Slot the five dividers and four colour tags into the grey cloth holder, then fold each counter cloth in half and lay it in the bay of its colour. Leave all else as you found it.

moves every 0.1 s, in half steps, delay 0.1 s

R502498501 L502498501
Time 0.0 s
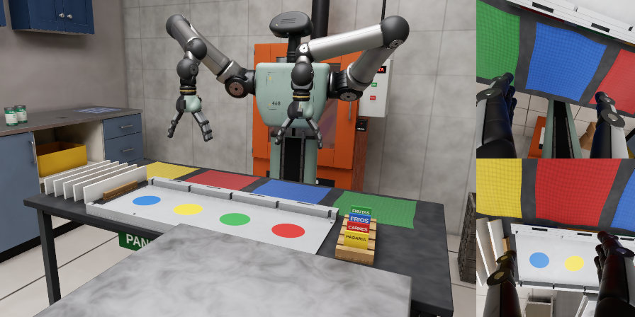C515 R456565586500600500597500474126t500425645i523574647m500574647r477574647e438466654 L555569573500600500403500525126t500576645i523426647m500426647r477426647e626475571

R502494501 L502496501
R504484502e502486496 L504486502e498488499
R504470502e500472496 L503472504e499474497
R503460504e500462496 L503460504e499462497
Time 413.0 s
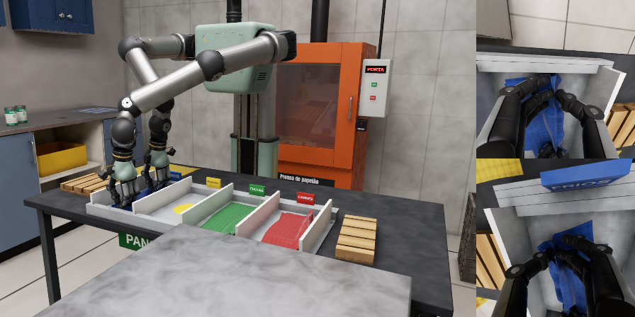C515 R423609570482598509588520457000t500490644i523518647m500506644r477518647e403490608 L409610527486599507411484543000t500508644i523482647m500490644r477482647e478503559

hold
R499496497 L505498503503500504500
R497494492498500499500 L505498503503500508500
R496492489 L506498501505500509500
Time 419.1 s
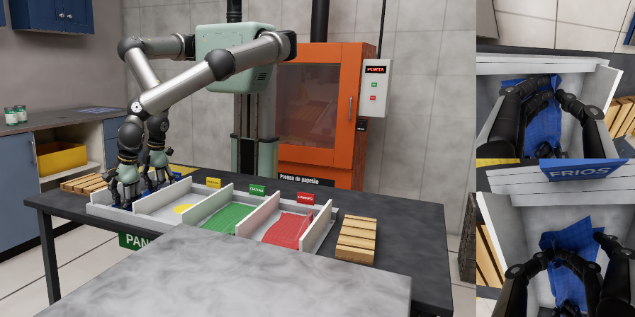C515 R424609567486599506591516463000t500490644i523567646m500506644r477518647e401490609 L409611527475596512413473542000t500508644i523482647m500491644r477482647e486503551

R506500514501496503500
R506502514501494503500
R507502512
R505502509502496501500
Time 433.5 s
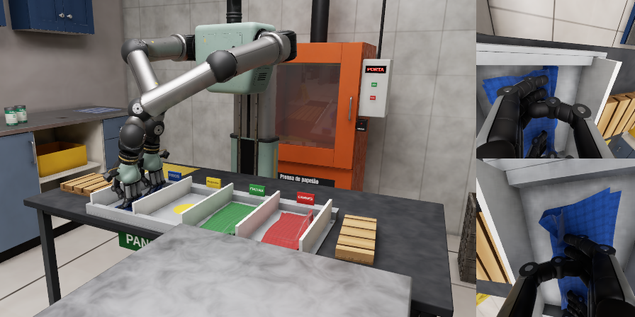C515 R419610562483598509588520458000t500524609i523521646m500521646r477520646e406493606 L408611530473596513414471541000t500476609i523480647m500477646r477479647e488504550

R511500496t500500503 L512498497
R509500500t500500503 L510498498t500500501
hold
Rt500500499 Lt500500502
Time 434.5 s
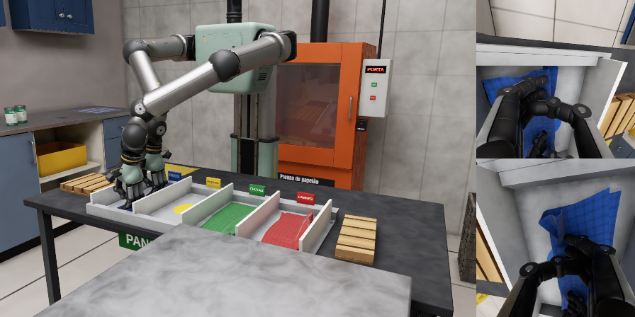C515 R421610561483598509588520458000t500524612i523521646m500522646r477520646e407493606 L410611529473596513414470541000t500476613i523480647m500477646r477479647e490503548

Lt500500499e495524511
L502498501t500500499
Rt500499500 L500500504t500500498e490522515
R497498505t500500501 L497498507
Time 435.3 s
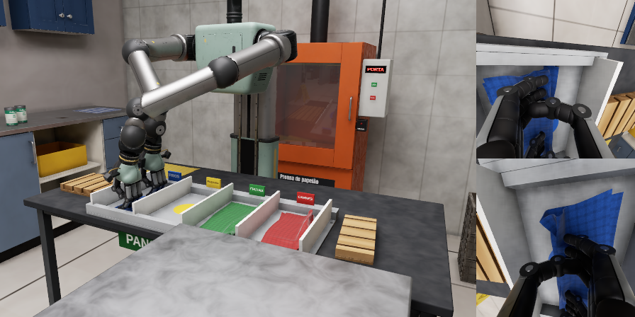C515 R421610562483598509589519458000t500523612i523521646m500522646r477520646e406493606 L408611531474596513414471541000t500476609i523480647m500477647r477479647e488508551

R492500507 L490498511
R492500507t500500499 L490498511t500500502
R495496506 L494494508t500500503
R497486505t500500498 L497484505t500500503
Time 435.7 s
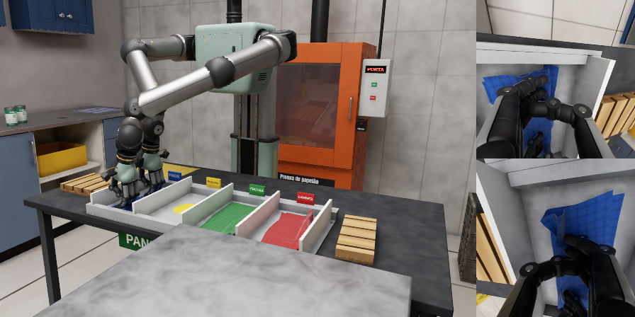C515 R419610563483598509588519458000t500523610i523521646m500522646r477520646e405492607 L406611532474596513414471541000t500476610i523480647m500477647r477479647e486509554

R501478503 L500476504
R502474501 L505474503t500500499
R503468504 L508468502
R508458506t500500501 L509458500t500500499
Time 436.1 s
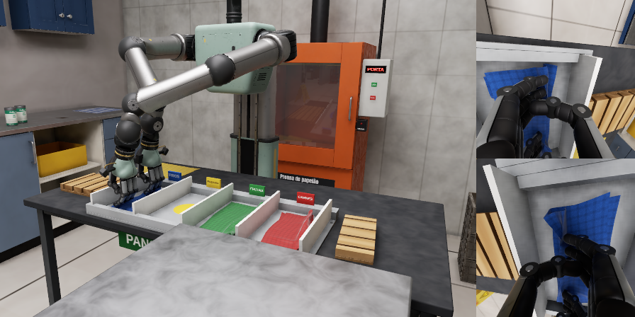C515 R418606563483598509589519458000t500524608i523521646m500523646r477521646e403490608 L405607533474596513414471541000t500476613i523479647m500477647r477479647e487506552

R512448508 L509448500t500500499
R513444511t500500502 L512444499t500500498e515478483
R513444511t500500502 L512444499t500501498
R514446509t500500503 L512446499
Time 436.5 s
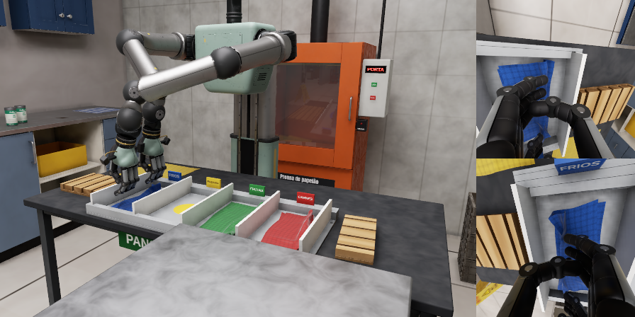C515 R420596565482598509588520458000t500524610i523521646m500523646r477521646e401483609 L406597532473596513414471541000t500476611i523479647m500477647r477479647e491501547

R512456508t500500503 L509456500t500500498
R506476505t500500502 Lt500500499
Rt500500499 L503494504t500499500
Lt500500501
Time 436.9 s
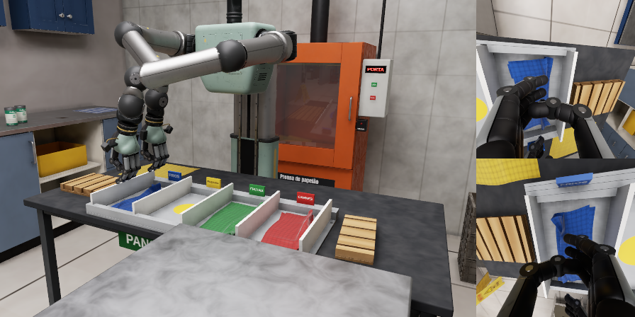C515 R423587566482598509588520458000t500524613i523521646m500523646r477521646e400477610 L408589531473596513414470541000t500477608i523479647m500477647r477479647e495496544

Lt500500502
Rt500500499 Lt500500502
Rt500500498 Lt500500503
L499498502t500500503
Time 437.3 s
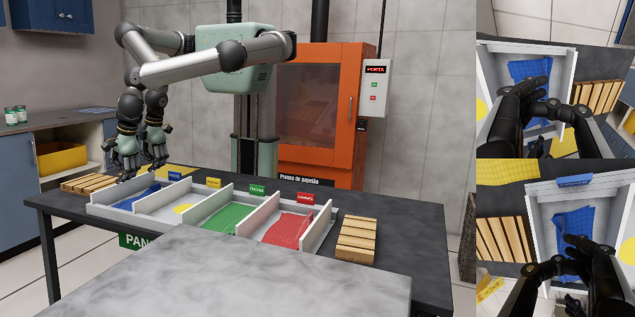C515 R422587566482598509588520458000t500523611i523521646m500523647r477521646e400477610 L408589531474596513414470541000t500476611i523479647m500477647r477479647e495496544

L499498502
Rt500500498 Lt500500499
hold
Rt500500499 Lt500500499
Rt500492514i500526504m500492500r500527504 L503498504t500511515i500473504m500508500r500473504
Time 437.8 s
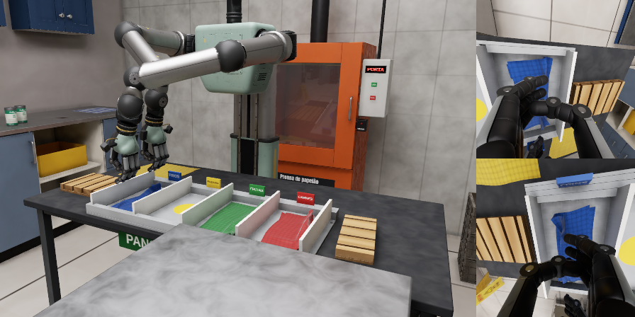C515 R422587566482598509588520458000t500524608i523521646m500523647r477521646e400477610 L408589531474596513414470541000t500476611i523479647m500477647r477479647e494496544

R504498506t500458536i500573489m500496500r500573489 L506498505t500540533i500426489m500504500r500427489
R511498510498500499500t500458533i500568487m500501500r500568487 L509496509499500497500t500544531m500499500r500432487
R519496516497498496500t500462521m500507500r500544484e496496503 L514496511498500495500t500537519m500493500r500456484
R524494523498498495500t500473508i500516491m500510500r500517490e493494505 L519494516496498494500t500528507i500484490m500490500
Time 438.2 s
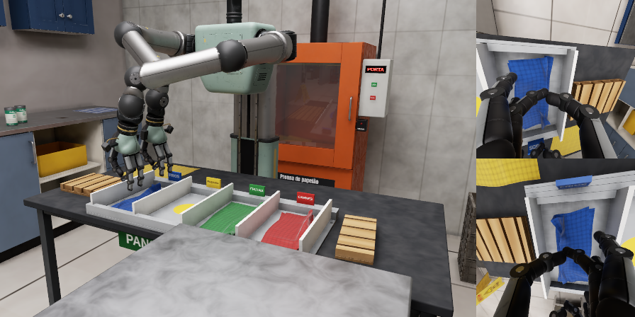C515 R423587567483598508589519458003t500498637i523580644m500519647r477580644e399477610 L408589532474596513414471541004t500502638i523419644m500481647r477420644e495496543

R529494527498500495500t500480503i500511491m500511500r500511492e493496505 L528494520497498492500t500521502i500490492m500489500r500488491
R536494531498500495500t500483501i500508493m500512500r500508494e490500506 L533494523495498491500t500517500i500491493m500489500
R538494532496498494500t500487500i500504496m500509500r500506495 L534494525494498490500t500511499m500491500
R539494534496498494500i500502498 L534494525494498488500
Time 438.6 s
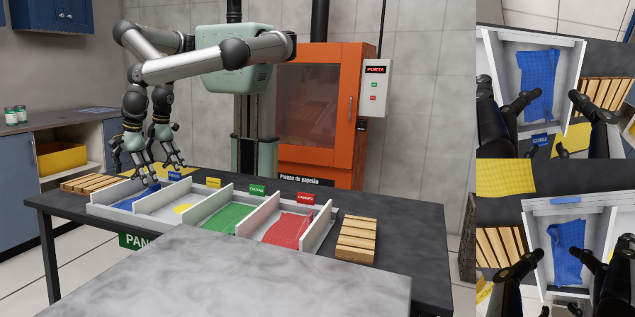C515 R430586572486599507590515458044t500470645i523598633m500531647r477600631e397476612 L414588536479597510412477541046t500532646i523401632m500469647r477399631e498495541

R537494534496498494500 L534494525494500488500
R537494534497498492500t500498500 L534494525494500488500
R537494534497500492500i500502498 L536494526496498489500
R537494534498500495500 L534494525496498489500e500486500
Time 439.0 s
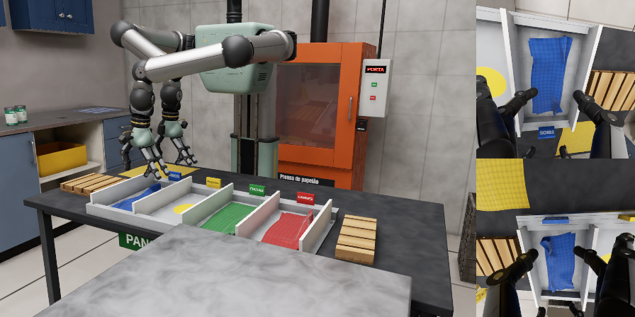C515 R438585579491600504591509459057t500462645i523597634m500537647r477603629e394476614 L421587541487599505410486541057t500538645i523398629m500463647r477398630e500493540

R538492532498498495500 L534494525494498488500e492476503
R538494532496498494500i500504496 L533494525494498488500e488468506
R534496532496498494500 L530494521496498489500e488474503
R527494526498498495500 L524494518497500492500e492480503
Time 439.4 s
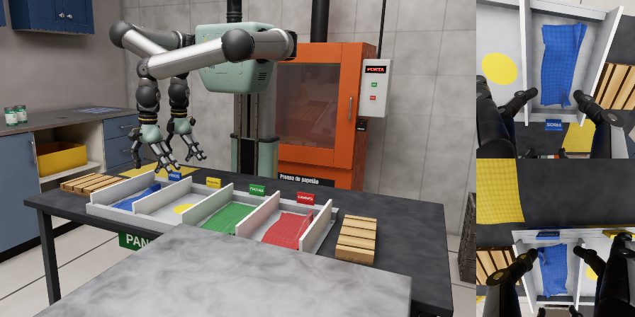C515 R446584586496600502592505460057t500462645i523595636m500537647r477603629e393477614 L428586546495600502408495540058t500539645i523398629m500463647r477398630e500488540

R522494519 L517496515498500495500e493484505
R516498512499500497500 L512498508498500495500e488488506
L508498506
hold
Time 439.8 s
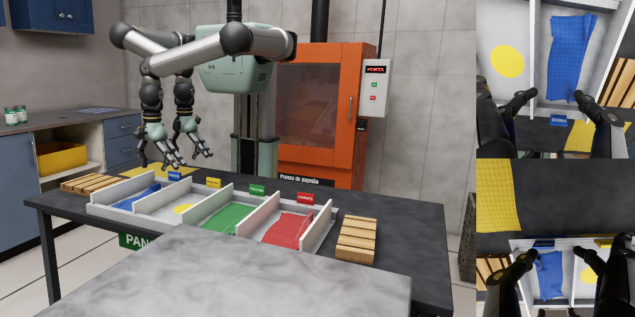C515 R451584590499600500592502461057t500462645i523595635m500537647r477603629e393478614 L432585549500600500408500539058t500539645i523398629m500463647r477398630e499484540

hold
R501498503
hold
B497496499
B491487499
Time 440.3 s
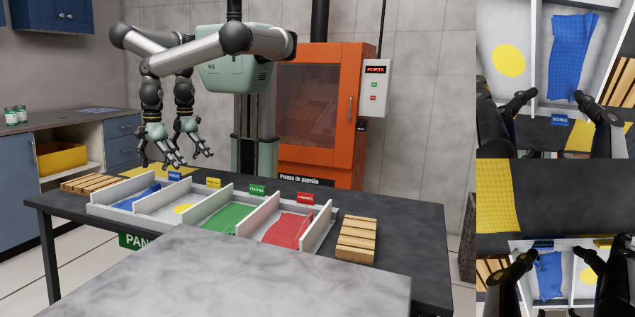C515 R451584590499600500592501461057t500462645i523595635m500537647r477603629e393477615 L433585549501600500408501539058t500539645i523398629m500463647r477398630e498484541

L500498504 B484477498
B478469497
B472461496
B468455496
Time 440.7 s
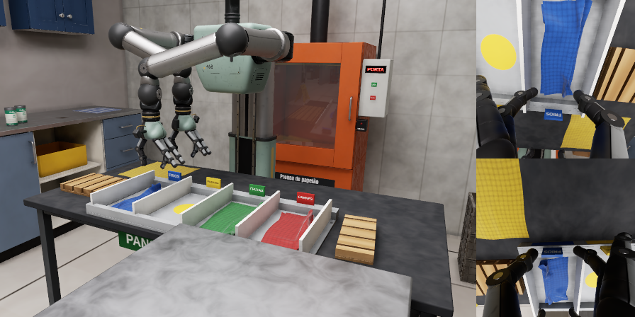C515 R447584600499600501592501460057t500462645i523595635m500537647r477603629e389477626 L429585559500600500408500540058t500539645i523398629m500463647r477398630e494484551

B465450495
B464448495
B463448495
B463449495
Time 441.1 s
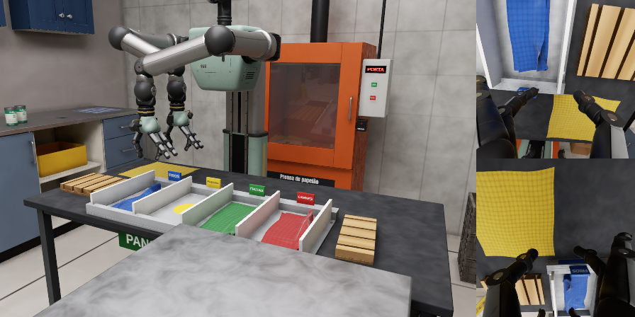C515 R437584626499600500591501459057t500462645i523595635m500537647r477603629e380477651 L418585585501600500409501541058t500539645i523398629m500463647r477398630e484484575

B466452495
B470457496
B474463496
B479471497
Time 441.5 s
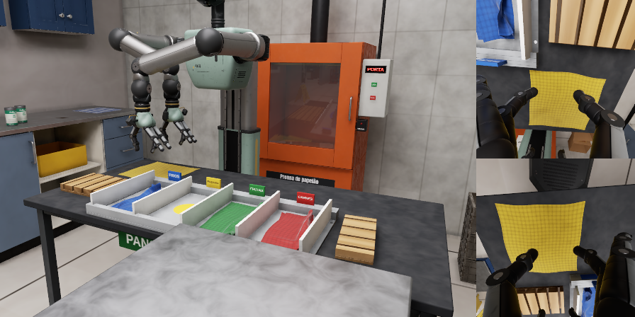C515 R428584652499600500591501458057t500462645i523595635m500537647r477603629e371477678 L408585611501600500410501543058t500539645i523398629m500463647r477398630e474484600

B485480498
B492489499
hold
hold
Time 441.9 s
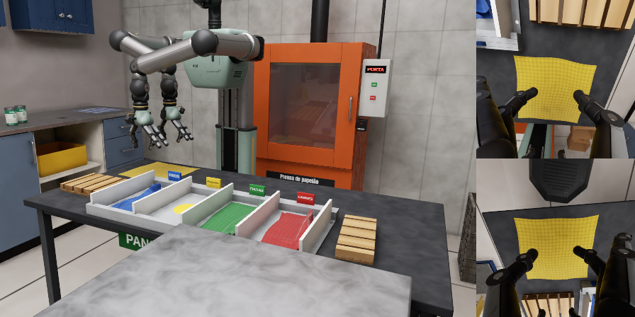C515 R424584664499600500590501457057t500462645i523595635m500537647r477603629e367478690 L404585623501600500410501543058t500539645i523398629m500463647r477398630e470484612

hold
hold
hold
hold
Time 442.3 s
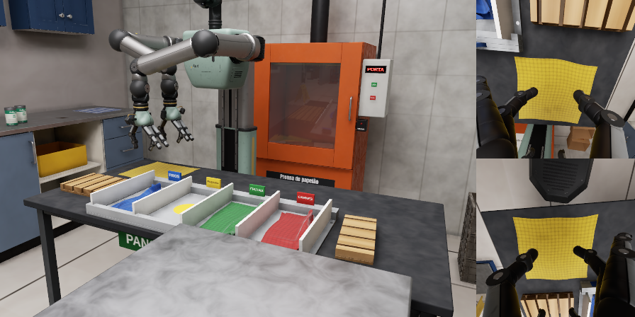C515 R424584663499600501590501457057t500462645i523595635m500537647r477603629e367477690 L404585622501600500410501543058t500539645i523398629m500463647r477398630e470484611

hold
hold
hold
hold
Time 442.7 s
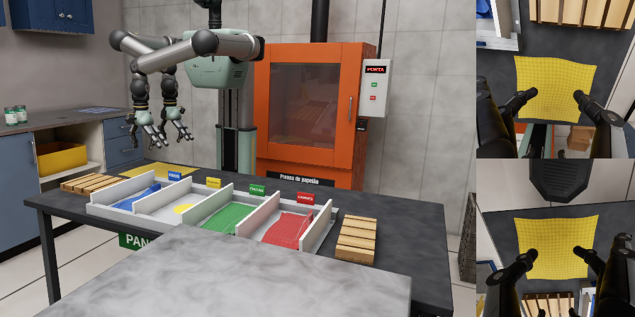C515 R424584663499600500590501457057t500462645i523595635m500537647r477603629e367477690 L404585622501600500410501543058t500539645i523398629m500463647r477398630e469484611

R501502503t500502500i500507494m500497500r500499501 L501502503t500498499m500503499
R501508503t500506500i500506495m500491499r500496503 L501506503t500494499i500502502m500509499r500501501
R501514503t500502500i500507494m500497500r500499500 L502514501t500498500i500500499m500503500r500500499
R502518501500502500500t500499500i500504496m500502500r500501499 L502520501500502500500t500501500m500498500
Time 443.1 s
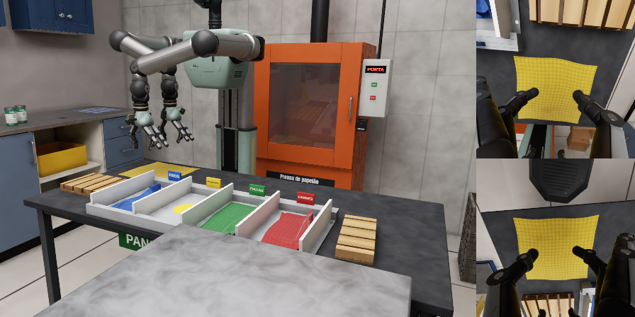C515 R424585663499600500590501457052t500463645i523598633m500534646r477602630e367478690 L404586622501600500410501543053t500537645i523398630m500466646r477398630e469484612

R502522501t500498500i500504496 L501522503r500498498
R501524503 L500522500i500498498m500497500r500498498
R501526503i500502498 L500524500i500498498
R501524503500502500500 L501526503500502500500r500496496
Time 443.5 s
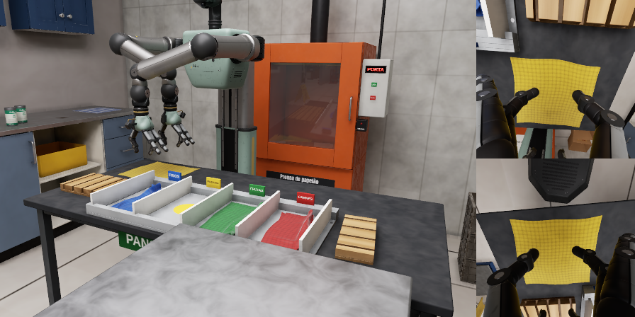C515 R424590663499600501590501456053t500463645i523599632m500535646r477603629e367482689 L404591622501600500410501544054t500537645i523401633m500465646r477400632e469487612

R502524501 L501524503r500496496
R502526501498502499500 L502524501499502502500i500498498
R501524503i500503498 L502524501
R501524503499502502500 L502524501500502500500
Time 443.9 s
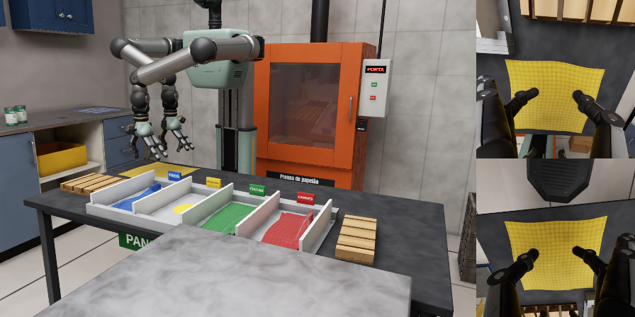C515 R424595663499600500589501455054t500463645i523598633m500535646r477603629e368486689 L404597622501600500411501545055t500537645i523403634m500465646r477401632e468490613

R502524501i500504496 L501524503
R502524501500502500500i500503497 L502524501
R501526503 L502526501
R499526502e503516499 L500524500499502502500
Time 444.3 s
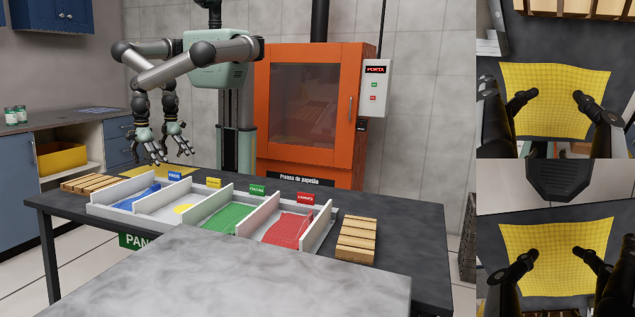C515 R424601663499600500589501454054t500463645i523601630m500535646r477603629e369491688 L404602622501600500411501546055t500537645i523404635m500465646r477401632e467494614

R501526503500502500500e506512496 L499524502
R502524501e505516498 L502524501500502500500
R502522501 L502522501
R501520503 L501520503
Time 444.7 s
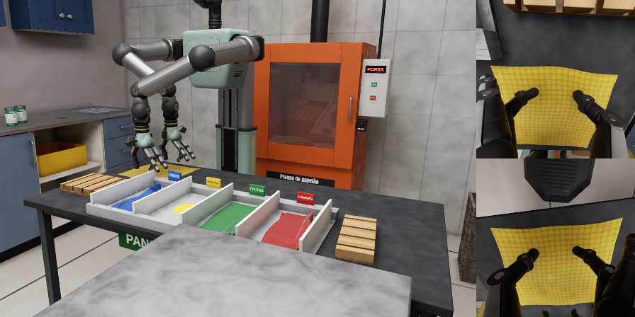C515 R424607663499600501588501453054t500463645i523602629m500535646r477603629e370494687 L404608622501600500412501547055t500537645i523404635m500465646r477401632e466497615

R501516503498502499500 L501514503
R502510501 L502510501
hold
L502500501500502500500
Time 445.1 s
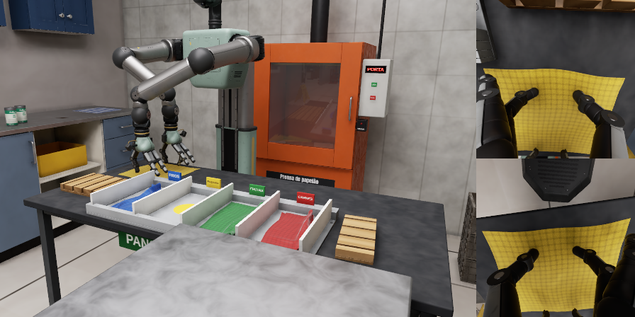C515 R424611663500600500588500452054t500463645i523602629m500535646r477603629e370497688 L404612622501600500412501547055t500537645i523404635m500465646r477401632e465500616

hold
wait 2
L501498503
R499500502 L501500503
R499504502 L501502503498500499500
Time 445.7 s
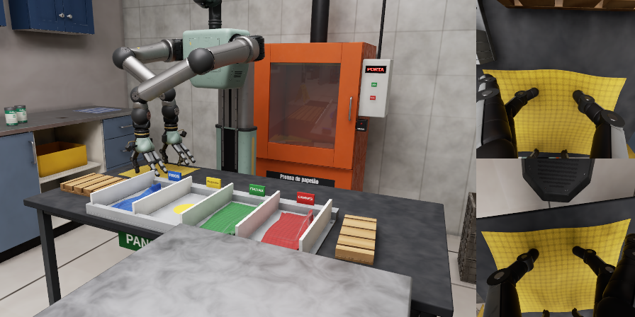C515 R424611663500600500588500452054t500463645i523602629m500535646r477603629e370497688 L404612622501600500412501548055t500537645i523404635m500465646r477401632e465500616

R502506501 L501504503
R502506501498500499500 L501506503498500499500
R501506503 L501506503498500499500
R501506503499500497500 L503506504499500497500
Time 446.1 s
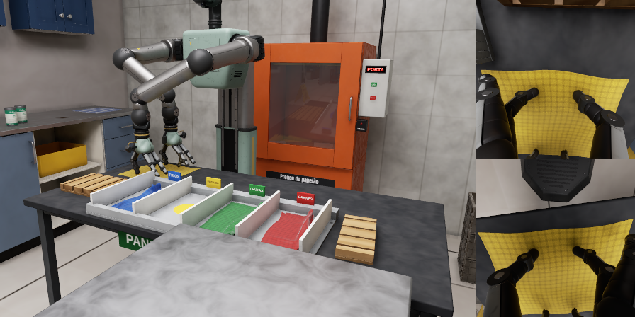C515 R424612663500600499588500452054t500463645i523602629m500535646r477603629e370498688 L404614622501600499412502548055t500537645i523404635m500465646r477401632e464501617

R500506500 L503506504
R500506500 L501506503498500499500
hold
R500504500498500499500
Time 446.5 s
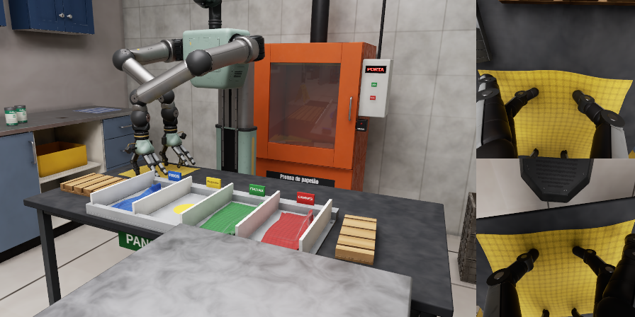C515 R424613663501600499588499452054t500463645i523602629m500535646r477603629e370499688 L404615622502600498412503548055t500537645i523404635m500465646r477401632e463502618

hold
L502502501
hold
Lt500501501
R500504500500500500500t500499501
L502502501500500500500
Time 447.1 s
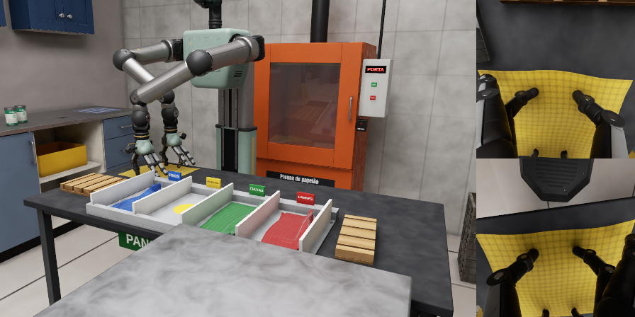C515 R424613663501600499588499452054t500463645i523602629m500535646r477603629e370499689 L404615622502600498412503548055t500537645i523404635m500465646r477401632e463502618

R500502500500500500500
hold
hold
R500504500500500500500t500503500m500497500 L502502501500498500500t500497500i500493494m500503500r500496497
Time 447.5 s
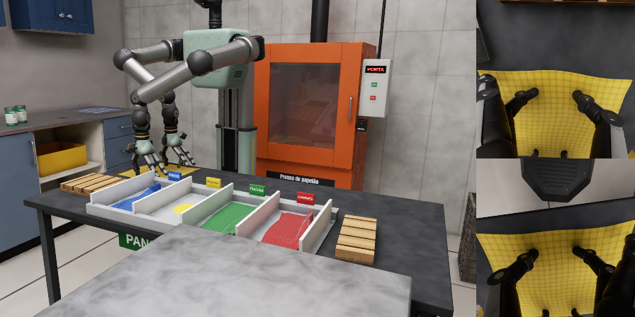C515 R424613663500600500588500452054t500463645i523602629m500535646r477603629e370499688 L404615622502600499412502548055t500537645i523404635m500465646r477401632e464502617

R500504500499500502500t500507500m500493500 L502502501499498502500t500493500m500507500
Rt500510500m500490500 Lt500490500m500510500
Rt500512500m500488501 L503502499500500500500t500488500m500511500
R499504502t500513500m500501500 L504502500t500487500m500511501
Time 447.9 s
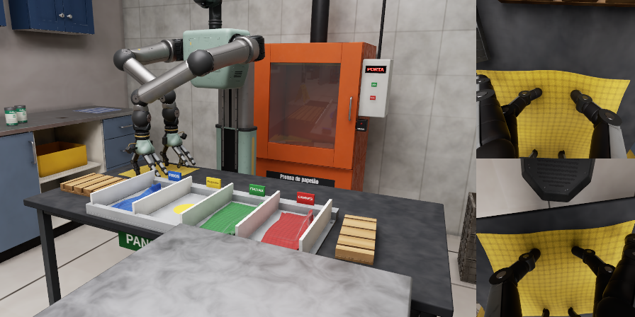C515 R425613663500600499588500453046t500469645i523602629m500533647r477603629e371499688 L403615622500600499412501548040t500531645i523399631m500474646r477398629e464502617

Rt500507498i500500501m500489498r500499501 Lt500492498i500499499m500509498r500501500
Rt500519493i500495504m500467489r500495504 Lt500478492i500501501m500528488r500504503
Rt500529487i500494505m500452477r500494505 Lt500467485i500504504m500543475r500506505
Rt500532485i500492507m500457475r500494505 Lt500470486i500507505m500536477r500506505
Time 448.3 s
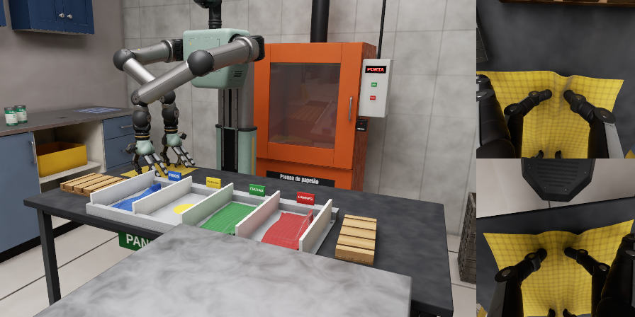C515 R424614663499600500588500452013t500482642i523599632m500513642r477600631e371499688 L404615622501600499412501548005t500517642i523400632m500494640r477400631e465502617

Rt500523490i500495504m500477488r500494505 Lt500481492i500507506m500521490r500506505
Rt500515494i500496503m500486495r500494505 Lt500486495i500507505m500514495r500507505
Rt500510498i500495503m500491499r500493505 Lt500492498i500507504m500507499r500507504
Rt500506499i500496503m500497501r500493504 Lt500495499i500507504m500502501r500507504
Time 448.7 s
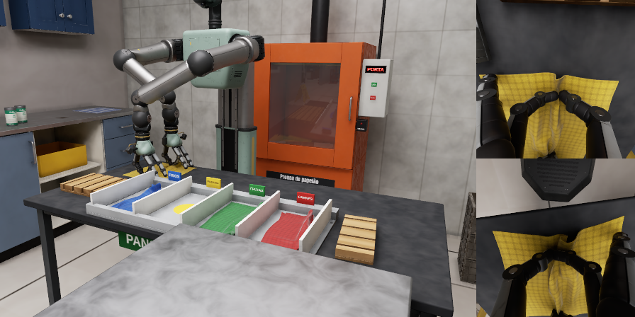C515 R424614663499600500588500452000t500491641i523591638m500501638r477593637e371499688 L404615622501600499412501548000t500514642i523409638m500497640r477408637e465502617

Rt500504500m500501503r500493504 Lt500497500i500507504m500499502r500507504
Rt500503500i500497502m500503504r500493504 Lt500498500i500507504m500497503r500507504
Rt500502500i500499500m500504504r500493504 Lt500499500i500505502m500496502
Rt500501500i500503498m500504503r500497502 L500500500t500500501i500500499m500497502r500501501
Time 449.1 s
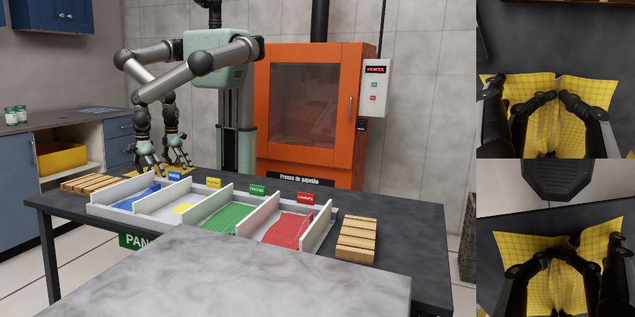C515 R424614663499600500588500452000t500490643i523587641m500504642r477584642e371499688 L404615622501600499412501548001t500513643i523418643m500495643r477416642e464502617

Ri500504497m500504502r500502499 Li500494497m500497502r500495498
Rt500500501m500503502r500506496 Lt500501501i500491495m500497502r500492496
Rt500499501i500504497m500503501r500508495 Li500491495r500492495
Rm500502501r500509494 L503502499i500492495r500493495
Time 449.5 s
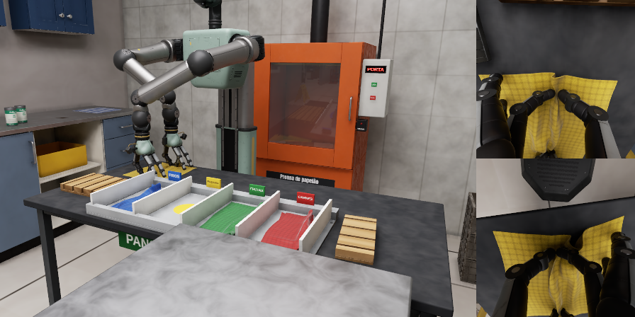C515 R424614663499600500588500452000t500491643i523590639m500508645r477586641e371499688 L404615622501600499412501548004t500513643i523412640m500491645r477411640e464502617

Ri500504497r500508495 Li500493495r500494495
R501498503t500496501i500503497m500503501r500506496 Lt500498500i500495496m500504499r500495496
R501492503t500488502i500505496m500511502r500506495 Lt500493498i500501500m500512495r500499500
R500488500t500479502i500508494m500519502r500507494 Lt500487495i500506504m500519490r500505504
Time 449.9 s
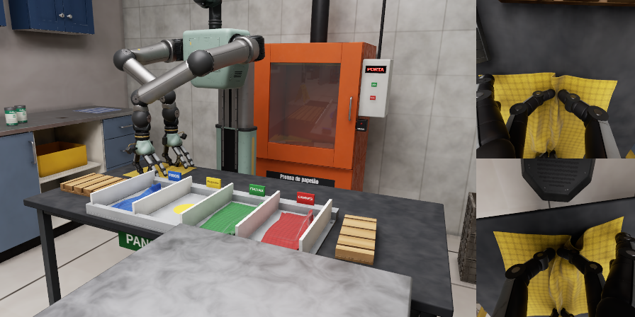C515 R424613663499600500588500452003t500489644i523594636m500511645r477595635e371499688 L404615622501600499412501548002t500512643i523404635m500493645r477404635e464502617

R500486500t500479501i500507494m500520501r500507494 Lt500487494i500507504m500518490
R503484499 Li500507504r500506504
R507486499i500501499 Li500506504r500506504
R510486498 Li500505503r500506503
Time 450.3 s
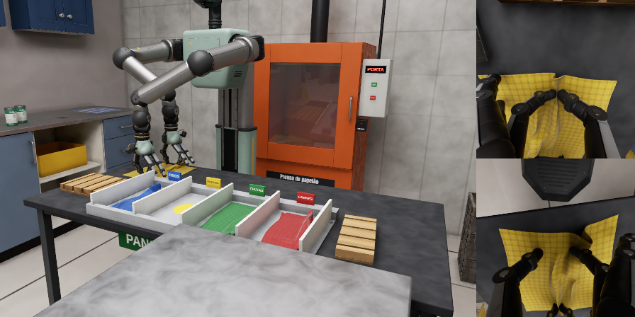C515 R424610662499600499588500452044t500469645i523599632m500531647r477602629e370497688 L404615622500600499412501548000t500511643i523412639m500494644r477410639e464502617

R511486496i500503498 Li500505503r500505503
R511486496i500503497 Li500506503r500504502
R508488497i500502498 Li500505503r500504502
R505490498 Li500505502
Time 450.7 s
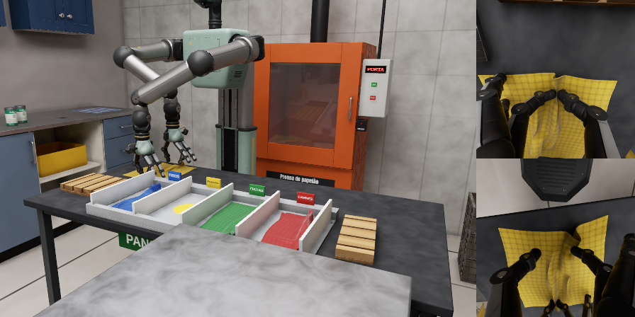C515 R426608662499600499588500452047t500467645i523602630m500532647r477602629e371496687 L404615622500600499412501548000t500511643i523419643m500494644r477416643e464502617

Lr500503501
R502498501 Lr500503501
Lr500503501
hold
R499500502t500504500m500496500
R496504503t500508500m500492500
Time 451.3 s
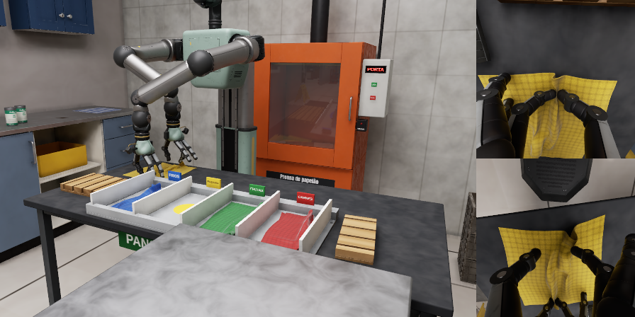C515 R427607661499600500588500452047t500467645i523602629m500532647r477602629e372495687 L404615622500600499412501548000t500511643i523423645m500494644r477422645e464502617

R494506504t500511500m500489500e497496501
R494506504t500511500m500489500e497496501
R493504505t500509497i500498501m500487496r500499502
R495506506t500502500i500501500m500499500r500501500
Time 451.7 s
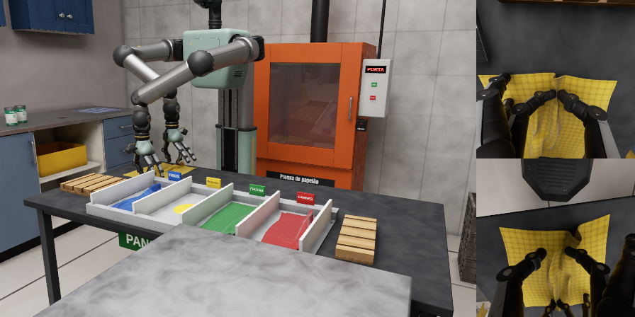C515 R425608662499600500588500452025t500477645i523602629m500520647r477602629e371495687 L404615622500600499412501548000t500511643i523423645m500494644r477422645e465502617

R495506506t500502500m500499500
R496506505t500510497i500498502m500486495r500498501
R496508505t500501500i500501500m500500501r500500499
R498510504t500504499i500500501m500495499r500499500
